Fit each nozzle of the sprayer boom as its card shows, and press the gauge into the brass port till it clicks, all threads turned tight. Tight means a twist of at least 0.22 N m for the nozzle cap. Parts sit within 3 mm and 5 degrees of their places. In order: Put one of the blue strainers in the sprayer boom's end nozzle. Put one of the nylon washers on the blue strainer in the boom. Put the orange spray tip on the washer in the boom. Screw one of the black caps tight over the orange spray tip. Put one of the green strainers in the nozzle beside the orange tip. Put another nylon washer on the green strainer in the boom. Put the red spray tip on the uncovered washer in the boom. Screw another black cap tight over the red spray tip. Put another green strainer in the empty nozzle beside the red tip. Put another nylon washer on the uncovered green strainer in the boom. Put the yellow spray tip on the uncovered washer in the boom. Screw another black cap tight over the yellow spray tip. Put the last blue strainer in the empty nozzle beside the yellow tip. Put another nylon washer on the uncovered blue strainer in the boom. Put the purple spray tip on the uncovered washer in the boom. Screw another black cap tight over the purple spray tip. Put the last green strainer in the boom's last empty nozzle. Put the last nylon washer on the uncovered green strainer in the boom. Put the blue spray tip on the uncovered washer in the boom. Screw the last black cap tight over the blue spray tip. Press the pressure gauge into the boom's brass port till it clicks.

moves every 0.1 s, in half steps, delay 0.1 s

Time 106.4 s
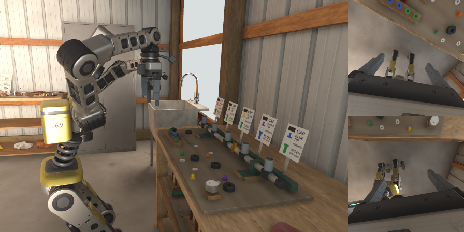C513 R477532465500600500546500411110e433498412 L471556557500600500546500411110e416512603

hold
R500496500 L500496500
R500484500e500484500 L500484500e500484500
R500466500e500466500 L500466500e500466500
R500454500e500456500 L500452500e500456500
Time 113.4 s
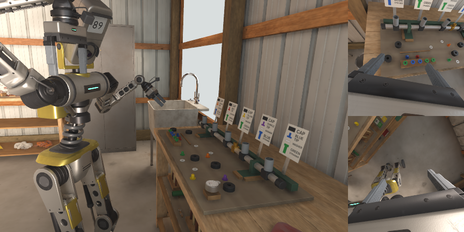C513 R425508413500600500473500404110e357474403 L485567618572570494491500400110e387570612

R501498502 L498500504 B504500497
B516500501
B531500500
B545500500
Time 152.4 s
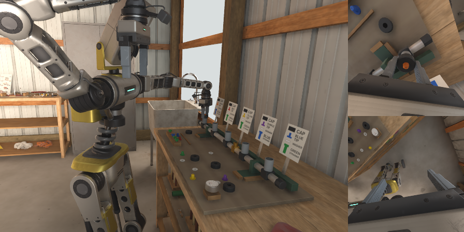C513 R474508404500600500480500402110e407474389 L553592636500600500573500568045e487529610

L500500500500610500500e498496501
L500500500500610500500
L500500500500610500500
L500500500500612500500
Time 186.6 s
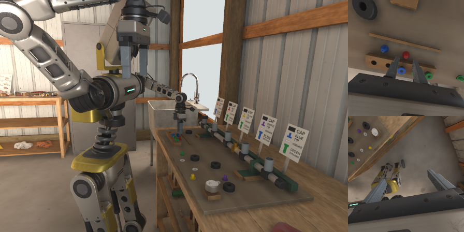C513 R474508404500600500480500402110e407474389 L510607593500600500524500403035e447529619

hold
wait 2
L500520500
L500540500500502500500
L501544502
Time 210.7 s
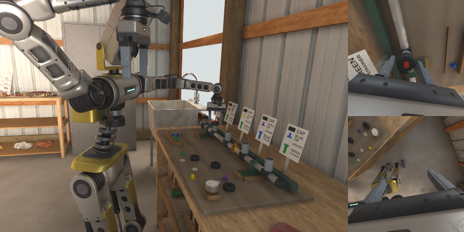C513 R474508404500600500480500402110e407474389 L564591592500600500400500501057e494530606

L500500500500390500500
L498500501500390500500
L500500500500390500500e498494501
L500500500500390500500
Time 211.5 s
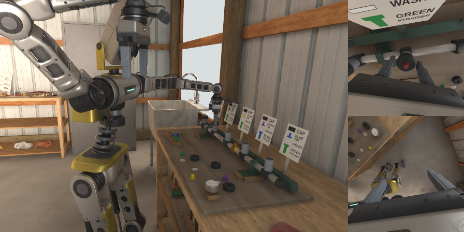C513 R474508404500600500480500402110e407474389 L564591592500600500506500400057e493531606

L500500500500390500500e498496501
L500500500500390500500
L500500500500388500500
L500500500499388498500
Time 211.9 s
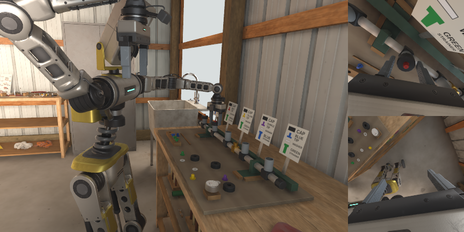C513 R474508404500600500480500402110e407474389 L564591592500600500577500437057e494530606

L500500500499390498500
L500500500500390500500e498494501
L500500500500390500500
L502500499500390500500
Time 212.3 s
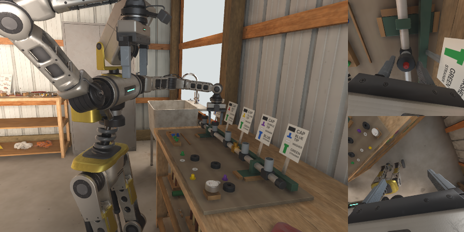C513 R474508404500600500480500402110e407474389 L564591592500600500599500513057e493530606

L500500500500388500500
L500500500500388500500
L500500500500398500500
L500500500500436500500
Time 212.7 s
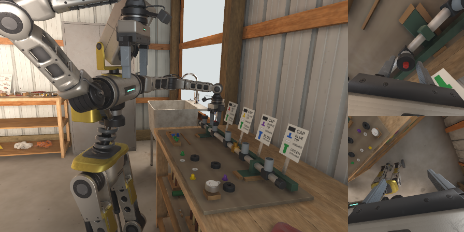C513 R474508404500600500480500402110e407474389 L564591592500600500560500580057e494531606

L500500500500476500500
hold
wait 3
L500502500
L500504500
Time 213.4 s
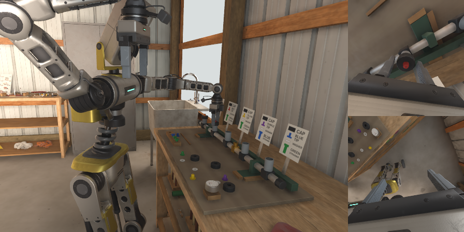C513 R474508404500600500480500402110e407474389 L564591592500600500551500586057e493531606

hold
hold
hold
L500500500500500500481
hold
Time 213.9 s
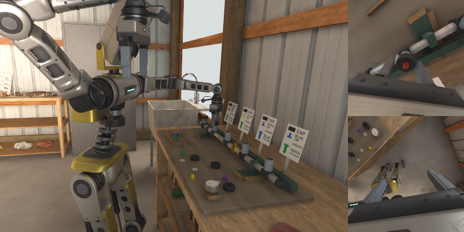C513 R474508404500600500480500402110e407474389 L564592592500600500551500586052e494531606

hold
hold
L500500500500524500492e498494501
L500500500500568500500
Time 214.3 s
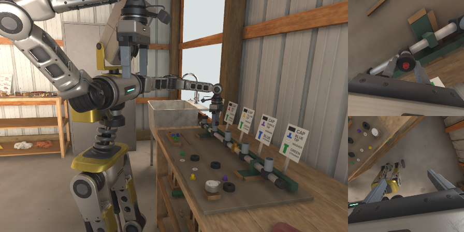C513 R474508404500600500480500402110e407474389 L564592592500600500557500582045e493531606

L500500500500598500500
L500500500500608500500
L500500500500610500500
L500500500500612500500e498496501
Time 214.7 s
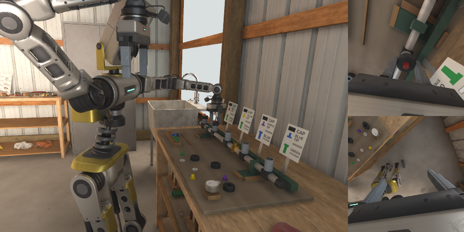C513 R474508404500600500480500402110e407474389 L564592592500600500598500521045e493531606

L500498500500612500500
L500498500500610500500
L500498500500610500500
L500498500500612500500
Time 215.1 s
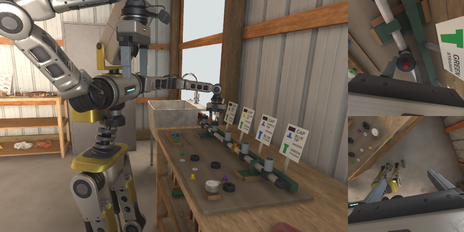C513 R474508404500600500480500402110e407474389 L564592592500600500582500442045e493531606

L500498500500612500500e503492500
L500498500500610500500
L500498500500610500500
L500498500500612500500
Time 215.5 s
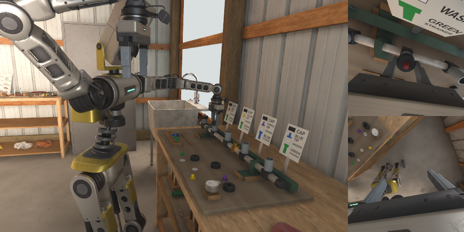C513 R474508404500600500480500402110e407474389 L564592592500600500514500401045e493530606

L500498500500612500500
L500498500500610500500
L500498500500610500500
L500498500500610500500e504494499
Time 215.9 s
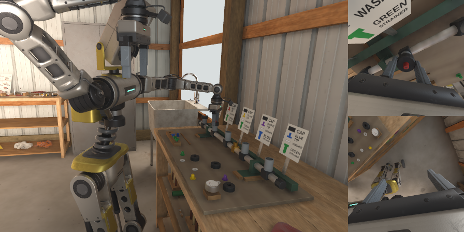C513 R474508404500600500480500402110e407474389 L564592592500600500437500422045e493531606

L500498500500612500500
L500498500500612500500
L500498500500610500500
L500496500500610500500
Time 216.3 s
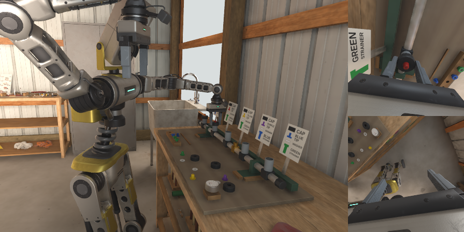C513 R474508404500600500480500402110e407474389 L564592592500600500400500493045e493531606

L500496500500612500500
L500496500500612500500
L500496500500610500500e498492501
L500496500500610500500
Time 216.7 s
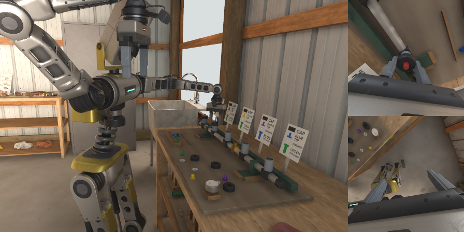C513 R474508404500600500480500402110e407474389 L564592592500600500427500568045e493530606

L500496500500610500500
L500496500500612500500
L500496500500588500500
L500496500500542500500
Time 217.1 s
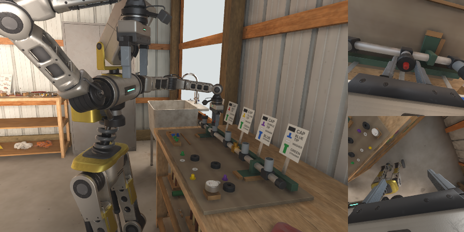C513 R474508404500600500480500402110e407474389 L564592592500600500494500600045e494531606

L500496500500510500500
hold
hold
L500496500500456500512
L500496500500410500500
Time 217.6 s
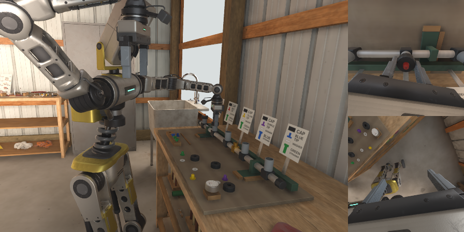C513 R474508404500600500480500402110e407474389 L564592592500600500495500600045e494531606

L500496500500390500500e498494501
L498502501500390500500
L498502501500390500500
L498502501500390500500
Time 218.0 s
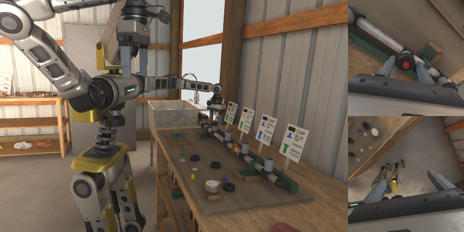C513 R474508404500600500480500402110e407474389 L564591592500600500425500566057e493530606

L500500500500388500500
L500500500500388500500e504496499
L499500498498390501500
L500500500500390500500
